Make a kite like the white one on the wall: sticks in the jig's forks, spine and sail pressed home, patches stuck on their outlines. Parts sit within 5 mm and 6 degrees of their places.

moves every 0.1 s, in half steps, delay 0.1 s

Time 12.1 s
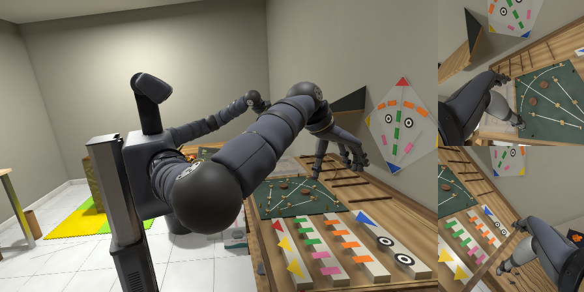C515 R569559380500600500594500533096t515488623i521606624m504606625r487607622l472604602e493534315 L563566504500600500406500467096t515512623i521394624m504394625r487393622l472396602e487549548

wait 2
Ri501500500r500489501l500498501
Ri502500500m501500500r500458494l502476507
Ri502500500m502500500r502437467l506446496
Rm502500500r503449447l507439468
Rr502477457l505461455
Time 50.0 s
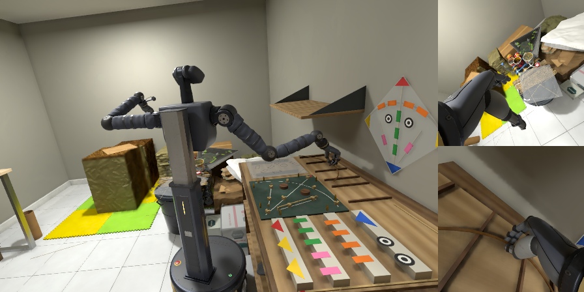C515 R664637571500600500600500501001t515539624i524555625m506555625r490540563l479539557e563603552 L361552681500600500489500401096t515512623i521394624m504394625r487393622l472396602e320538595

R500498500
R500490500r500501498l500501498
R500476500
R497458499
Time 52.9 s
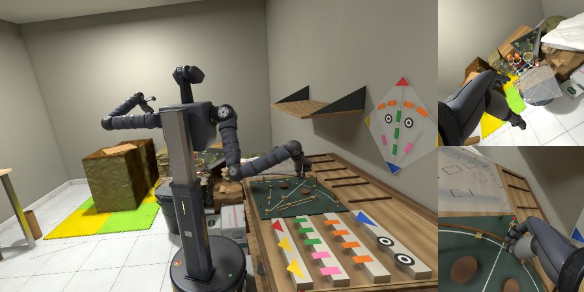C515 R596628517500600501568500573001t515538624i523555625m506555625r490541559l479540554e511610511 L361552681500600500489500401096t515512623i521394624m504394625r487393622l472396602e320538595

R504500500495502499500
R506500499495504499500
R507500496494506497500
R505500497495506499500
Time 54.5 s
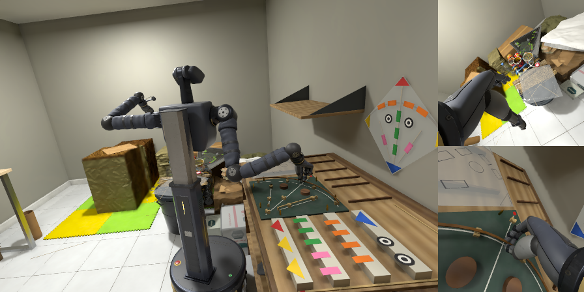C515 R598633516501600495572503569001t515538624i523555625m506555625r490541559l479540554e510611513 L361552681500600500489500401096t515512623i521394624m504394625r487393622l472396602e320538595

hold
R500502500
hold
hold
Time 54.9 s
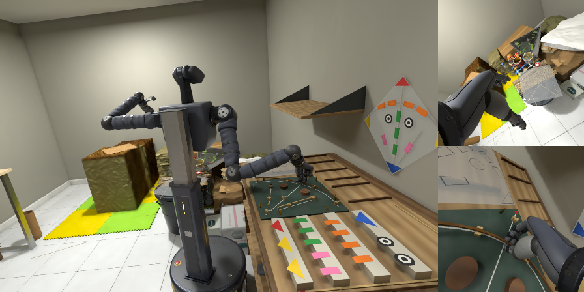C515 R598635516501600495572503569001t515538624i523555625m506555625r490541559l479540554e509611513 L361552681500600500489500401096t515512623i521394624m504394625r487393622l472396602e320538595

R500490500
R500482500
R500484500
hold
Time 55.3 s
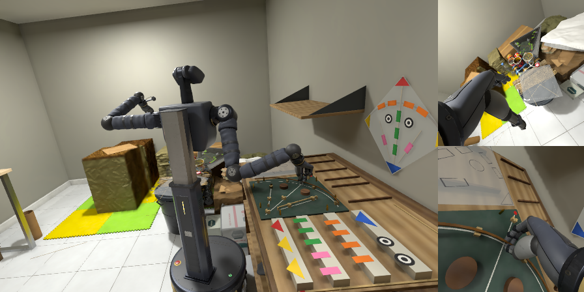C515 R598633516501600495572503569001t515538624i523555625m506555625r490541559l479540554e510611513 L361552681500600500489500401096t515512623i521394624m504394625r487393622l472396602e320538595

hold
hold
R502488499502500496500
R502478499503500494500
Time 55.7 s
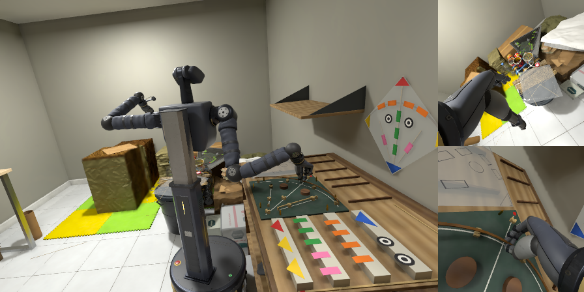C515 R598633516501600495572503569001t515538624i523555625m506555625r490541559l479540554e510611512 L361552681500600500489500401096t515512623i521394624m504394625r487393622l472396602e320538595

R500490500501500495500
R498510501501500497500
R500520500
R500522500
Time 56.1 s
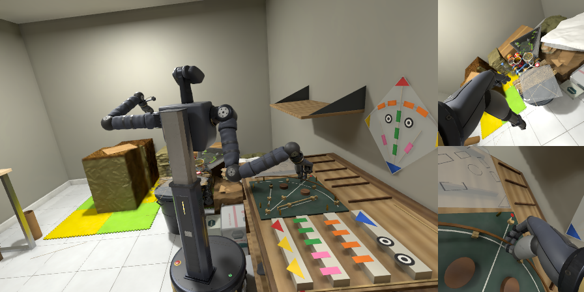C515 R598631516504600497572499569001t515538624i523555625m506555625r490541559l479540554e509611513 L361552681500600500489500401096t515512623i521394624m504394625r487393622l472396602e320538595

R500520500
R500514500
hold
hold
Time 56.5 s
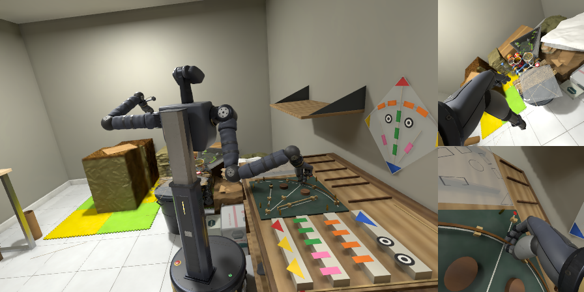C515 R598635516504600497572499569001t515538624i523555625m506555625r490541559l479540554e508612514 L361552681500600500489500401096t515512623i521394624m504394625r487393622l472396602e320538595

hold
Rt501502500i500499500m500498500
Rt500501500i500499500m500499500
Rt500499500i500501500m500502500
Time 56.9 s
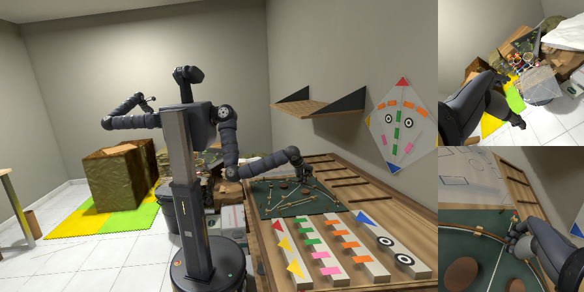C515 R598635516504600497572499569002t515538624i523555625m507555625r490541559l479540554e508612514 L361552681500600500489500401096t515512623i521394624m504394625r487393622l472396602e320538595

Rt500497500i500503500m500503500
Rt500496500i500505500m500505500
Rt500493500i500508500m500508500r500500502l500500501
Rt500495500r500500503l500500503
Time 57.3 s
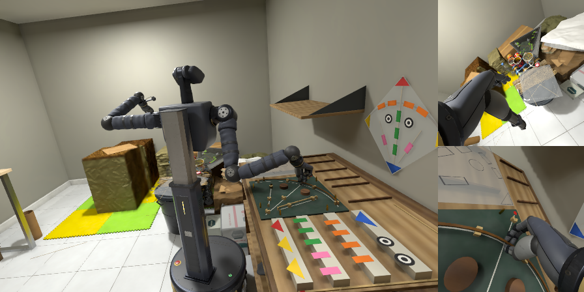C515 R598635516504600497572499569009t515534624i524559626m507559626r490541559l479540554e508612514 L361552681500600500489500401096t515512623i521394624m504394625r487393622l472396602e320538595

Rr499500503
Rt500498500r499500503l500500503
Rt500499500
Rr500500502
Rl500500501
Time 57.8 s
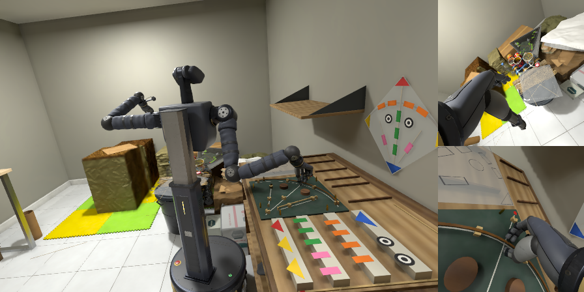C515 R598635516504600497572499569019t515530624i524564626m507564625r490541565l478540558e508612514 L361552681500600500489500401096t515512623i521394624m504394625r487393622l472396602e320538595

Rr500500501
Rr500499501
R500496500l501499501
R500488500r500499501e506502503
R500478500
R501472502
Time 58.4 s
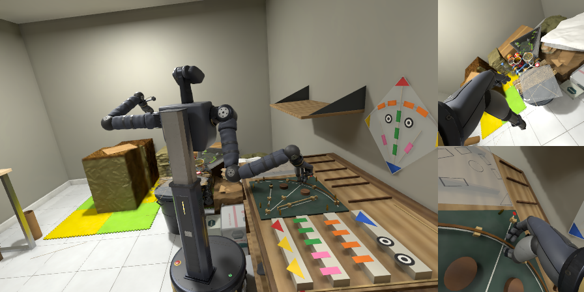C515 R598633516504600497572499569019t515530624i524564626m507564625r490540566l479539559e509612514 L361552681500600500489500401096t515512623i521394624m504394625r487393622l472396602e320538595

R500468500
R499468498
R500476500
R500488500
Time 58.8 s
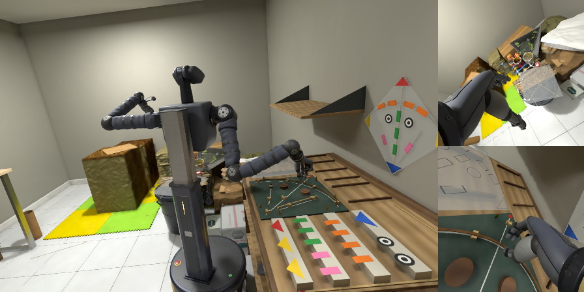C515 R598627516505600497572499569019t515530624i524564626m507564625r490540566l479539559e510611512 L361552681500600500489500401096t515512623i521394624m504394625r487393622l472396602e320538595

hold
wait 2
Rt500498500i500502500
Rt499490502i499513502m499493494
Rt499476502i497527502m498481476
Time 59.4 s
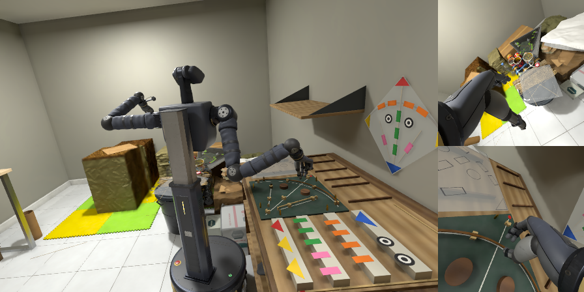C515 R598626516504600497572499569021t515529624i524565626m507564625r490540566l479539559e511610512 L361552681500600500489500401096t515512623i521394624m504394625r487393622l472396602e320538595

Rt500467500i494533499m499482462
Rt501468497i495528496m500490462
Ri496516496m500497476
Ri496507498m501498490
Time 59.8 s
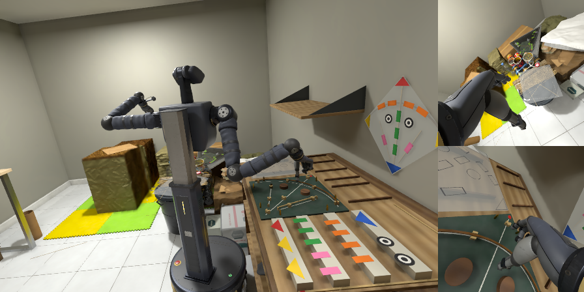C515 R598626516504600497572499569065t515493625i518602625m505544583r490540566l479539559e511610512 L361552681500600500489500401096t515512623i521394624m504394625r487393622l472396602e320538595

Rm501499494
Ri499500500
hold
hold
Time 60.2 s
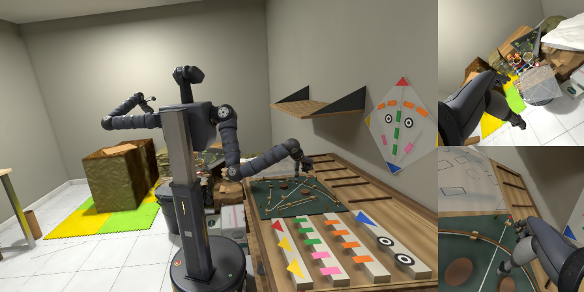C515 R598626516504600497572499569072t515488623i515606624m506543575r490540566l479539559e511610512 L361552681500600500489500401096t515512623i521394624m504394625r487393622l472396602e320538595

R498486501500514500500t500508502i500487502
R497472502500530500500t500512502i500483500
R497460502500542500500t500514501i500485497
R495454503500548500500t500510498i500488488
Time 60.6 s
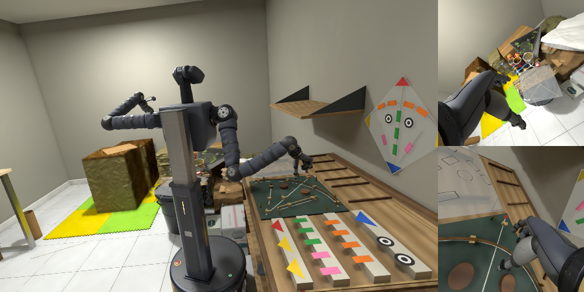C515 R597621517504600496584499554052t515499625i516589624m506543574r490540566l479539559e510611513 L361552681500600500489500401096t515512623i521394624m504394625r487393622l472396602e320538595

R495460503500544500500t499509493i500489484
R497472502500532500500t500511486i501490487e506508515
R499486498500518500500t500511484i501491493
Rt501511488i501491498
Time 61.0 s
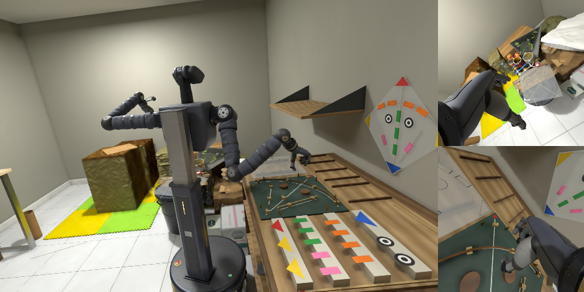C515 R596615517503600496594499533033t516512615i516576608m506543574r490540566l479539559e510613515 L361552681500600500489500401096t515512623i521394624m504394625r487393622l472396602e320538595

Rt501511494i501488500
Rt501510498i500495500
Rt501510499i500495500
Rt501507500i500498500
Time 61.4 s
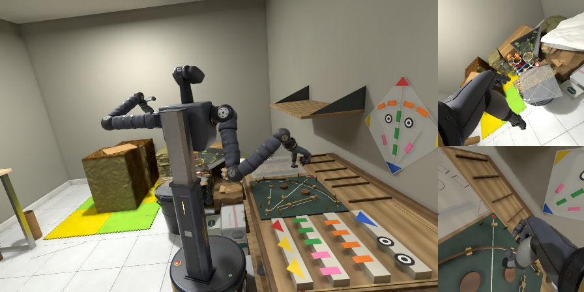C515 R596615517503600495595499532014t517526606i517566608m506543574r490540566l479539559e510613516 L361552681500600500489500401096t515512623i521394624m504394625r487393622l472396602e320538595

Rt501505500
Rt500498500i501496499m500500499
Rt500498500i500499500m500501500
Rt500501499i501496499e487484473
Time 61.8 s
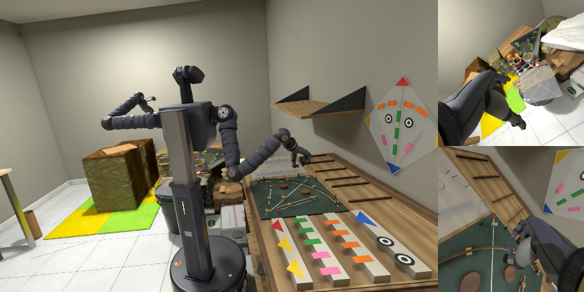C515 R596615517503600495595499532009t517529606i518562607m506543574r490540566l479539559e510613516 L361552681500600500489500401096t515512623i521394624m504394625r487393622l472396602e320538595

Rt501509496i502492496m500500497r500500497l500500498e474466448
Rt500501500i500499500m499500500r500501500l501500500e469456439
Rt500500501i499504501m500500501r500500501l500500501e470452441
Rt500497502m500500502e474450444
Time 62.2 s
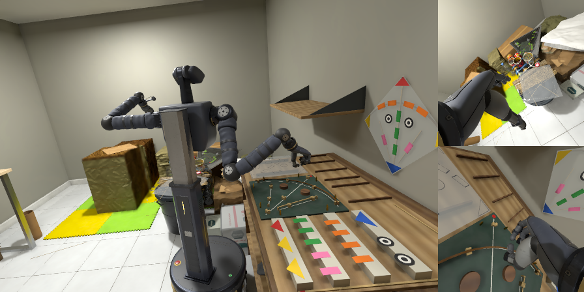C515 R596615517503600495595499532005t518532605i519560607m506544573r490540566l479539559e504605504 L361552681500600500489500401096t515512623i521394624m504394625r487393622l472396602e320538595

Rt500499501i499503501e476446444
Re481444448
Re487460466
hold
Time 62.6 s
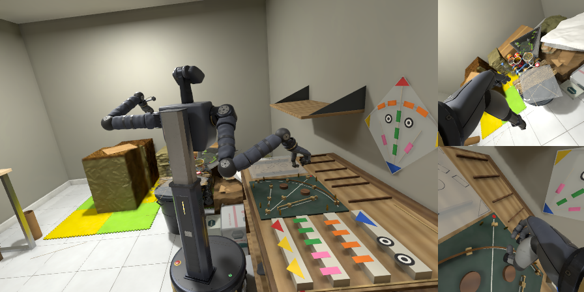C515 R596615517503600495595499532007t518531606i518563608m506544574r490540566l478539560e500594494 L361552681500600500489500401096t515512623i521394624m504394625r487393622l472396602e320538595

hold
hold
B500500507
B500500521
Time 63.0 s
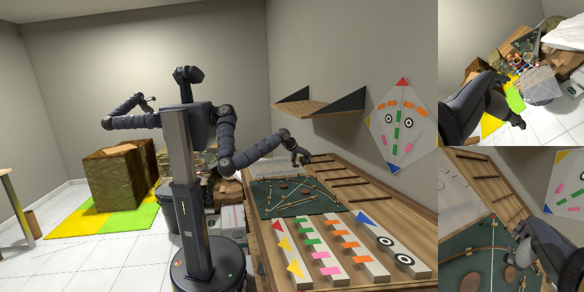C515 R597615517503600495595499532007t518531606i518563608m506544574r490540566l478539560e500594494 L361552681500600500489500401096t515512623i521394624m504394625r487393622l472396602e320538595

R501500502 L499500498 B500500538
L496500498 B500500553
R499498503500498500500 B500500563
R499498503 B500500568
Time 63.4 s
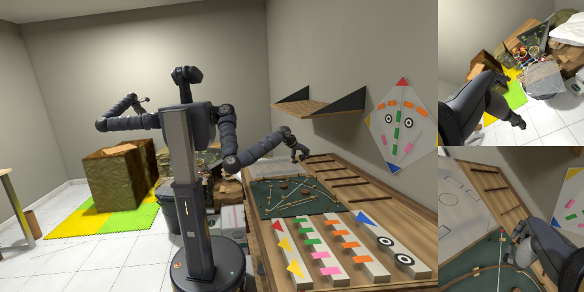C515 R602615539503600496589499546007t518531606i518563608m506544574r490540566l478539560e510594502 L344552667500600500504500400096t515512623i521394624m504394625r487393622l472396602e317538575

B500500568
B500500563
B500500554
B500500540
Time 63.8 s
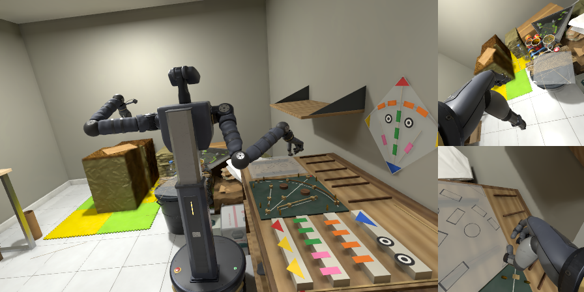C515 R603614566504600497579499561007t518531606i518563608m506544574r490540566l478539560e518594512 L328552648501600500521500402096t515512623i521394624m504394625r487393622l472396602e316538556

R501500497 B500500524
L501500502 B498500508
R501502497500502500500 L502500503 B490500500
B477500498
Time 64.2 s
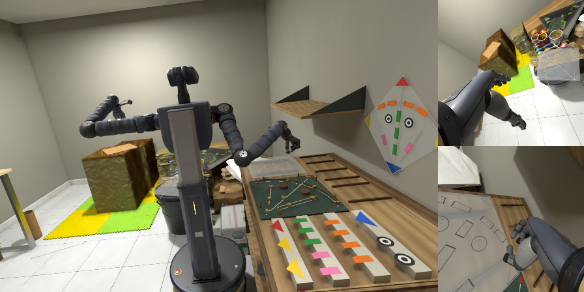C515 R602614575504600497576499565007t518531606i518563608m506544574r490540566l478539560e522594518 L323552640501600500527500404096t515512623i521394624m504394625r487393622l472396602e317538544

B463500499
B452500499
B444500499
B439500499
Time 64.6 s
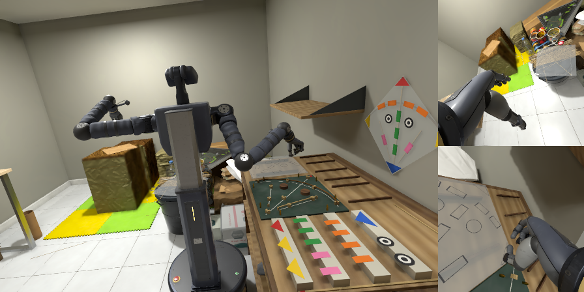C515 R603615557504600497576499565007t518531606i518563608m506544574r490540566l478539560e522594503 L323552623500600500527500404096t515512623i521394624m504394625r487393622l472396602e317538531

B437500499
L501500502 B439500499
B444500499
B452500500
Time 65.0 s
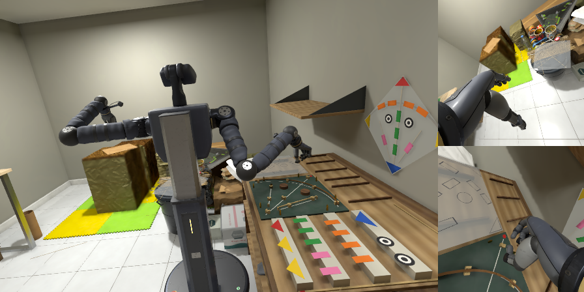C515 R603615530504600497576499564007t518531606i518563608m506544574r490540566l478539560e522594477 L324552597500600500526500404096t515512623i521394624m504394625r487393622l472396602e317538505

B462500500
B475500500
B489500499
B498500495
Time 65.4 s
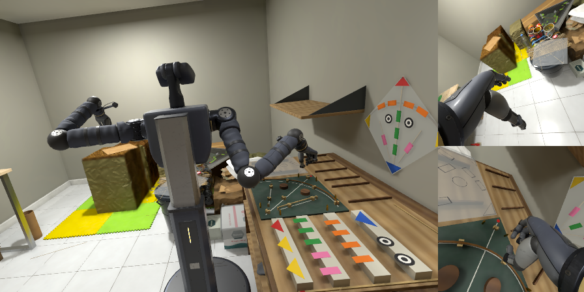C515 R603615515504600497577498564007t518531606i518563608m506544574r490540566l478539560e522594459 L324552582500600501526501404096t515512623i521394624m504394625r487393622l472396602e317538488

B501500486
B501500474
R501500495 B500500462
L502498496 B500500452
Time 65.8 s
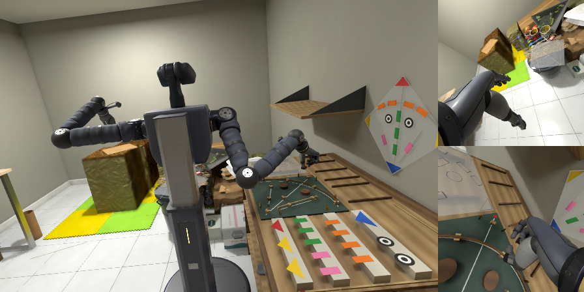C515 R603615508504600496580499560007t518531606i518563608m506544574r490540566l478539560e520594457 L328552590501600500521500402096t515512623i521394624m504394625r487393622l472396602e316538493

L503500501 B500500443
B500500436
B500500430
R499500498 B500500425
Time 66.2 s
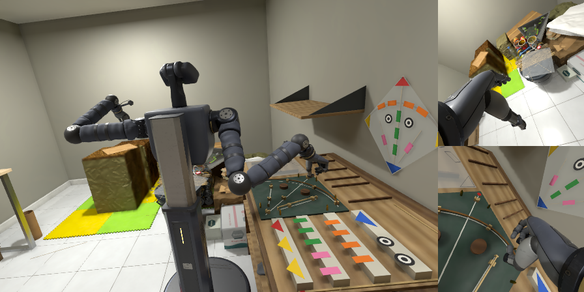C515 R602615481503600496589499545007t518531606i518563608m506544574r490540566l478539560e511594446 L345552610501600500504500400096t515512623i521394624m504394625r487393622l472396602e316538515

L502498499 B500500421
B500500420
B500500420
B500500422
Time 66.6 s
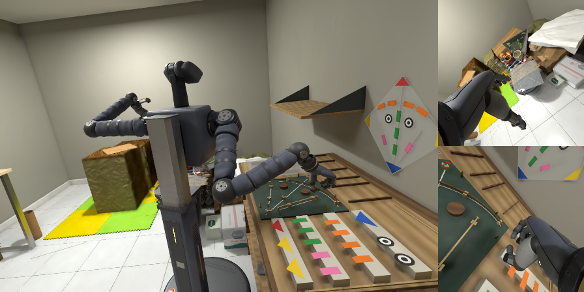C515 R592615446502600495597499524007t518531606i518563608m506544574r490540566l478539560e496594433 L373552631500600500481500402096t515512623i521394624m504394625r487393622l472396602e323538545

B500500425
B500500430
B500500437
B500500445
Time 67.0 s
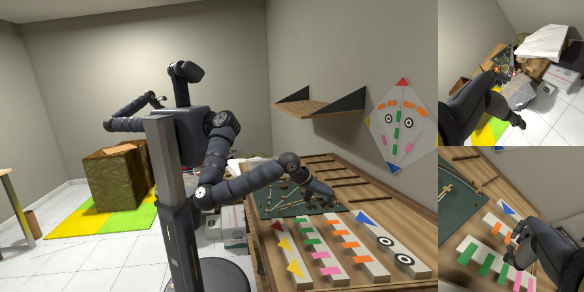C515 R574615413501600495600499500007t518531606i518563608m506544574r490540566l478539560e476594423 L405552645500600500458500409096t515512623i521394624m504394625r487393622l472396602e338538578

L498500501 B500500455
R501498502 L497500499 B500500465
B500500476
L497500499 B500500487
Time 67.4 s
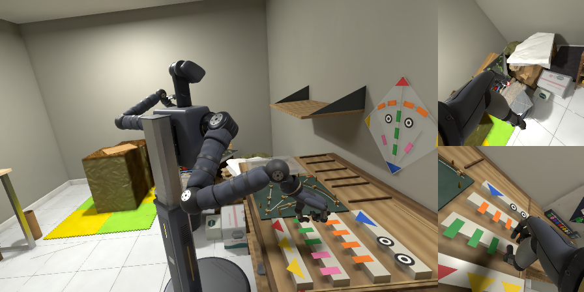C515 R564614401501600495599499489007t518531606i518563608m506544574r490540566l478539560e468594421 L420552649500600500449500414096t515512623i521394624m504394625r487393622l472396602e346538588

R503500501 L497500499
hold
hold
hold
